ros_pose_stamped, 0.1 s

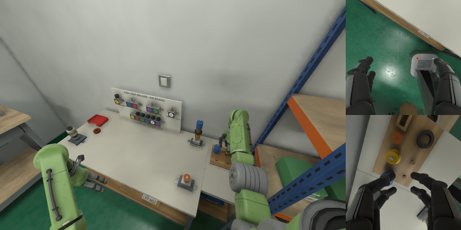R 553 -400 125, -2 1 -100, -100 -1 2, 31, tips 18 -24 147, 18 24 147, -18 24 147, -18 -24 146. L 394 354 167, 0 0 -100, 0 -100 0, 126, tips 18 74 147, 18 -74 147, -18 -74 147, -18 74 147. Base. Camera 119 -11 778, 78 -9 -62, -12 -99 0
right_pose: {position: {x: 0.5535, y: -0.4004, z: 0.1246}, orientation: {x: 0.712, y: -0.702, z: -0.009, w: 0.004}}
right_gripper: {position: 0.0315}
right_thumb: {thumb_x: 0.0184, thumb_y: -0.0239, thumb_z: 0.1467}
right_index: {index_x: 0.0184, index_y: 0.0236, index_z: 0.1468}
right_middle: {middle_x: -0.0184, middle_y: 0.0240, middle_z: 0.1466}
right_ring: {ring_x: -0.0184, ring_y: -0.0242, ring_z: 0.1465}
left_pose: {position: {x: 0.3940, y: 0.3535, z: 0.1674}, orientation: {x: 1.000, y: 0.000, z: 0.000, w: 0.000}}
left_gripper: {position: 0.1261}
left_thumb: {thumb_x: 0.0184, thumb_y: 0.0740, thumb_z: 0.1466}
left_index: {index_x: 0.0184, index_y: -0.0741, index_z: 0.1465}
left_middle: {middle_x: -0.0184, middle_y: -0.0741, middle_z: 0.1465}
left_ring: {ring_x: -0.0184, ring_y: 0.0741, ring_z: 0.1465}
base: {forward: 0.0000, left: 0.0000, turn_left: 0.000}

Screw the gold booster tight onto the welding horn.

right_pose: {position: {x: 0.5725, y: -0.4393, z: 0.1215}, orientation: {x: 0.773, y: -0.634, z: -0.002, w: 0.000}}
right_index: {index_x: 0.0184, index_y: 0.0237, index_z: 0.1467}
right_middle: {middle_x: -0.0184, middle_y: 0.0241, middle_z: 0.1465}
right_ring: {ring_x: -0.0184, ring_y: -0.0243, ring_z: 0.1464}
left_pose: {position: {x: 0.3941, y: 0.3533, z: 0.1674}, orientation: {x: 1.000, y: 0.000, z: 0.000, w: 0.000}}
base: {forward: 0.0001, left: 0.0000, turn_left: 0.000}
